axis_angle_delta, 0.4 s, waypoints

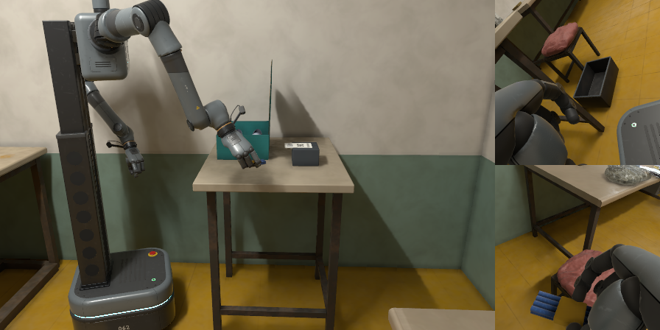R 524 -531 904, 42 18 -89, 16 -98 -12, 13, tips 17 21 107, 25 58 109, 6 44 65, -13 42 58. L 100 118 687, 2 -4 -100, -41 91 -4, 29, tips 17 -15 108, 27 -78 109, 6 -44 75, -13 -40 67. Base. Camera 209 -1752 1318, 22 92 -31, 97 -24 -1

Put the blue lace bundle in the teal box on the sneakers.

right position: 3.2 5.6 0.1; rotation: -0.04 0.17 -0.98 24.7; gripper: 1.0; thumb: 0.0 0.1 0.0; index: 0.0 -0.4 -0.3; middle: 0.0 0.0 0.0; ring: 0.0 -0.1 0.1
left position: 0.0 0.0 0.0; gripper: 3.0; thumb: -0.1 0.0 0.0; index: 0.0 0.0 0.0; middle: 0.0 0.0 0.0; ring: 0.0 0.0 0.0
base: 0.0 0.0 0.0
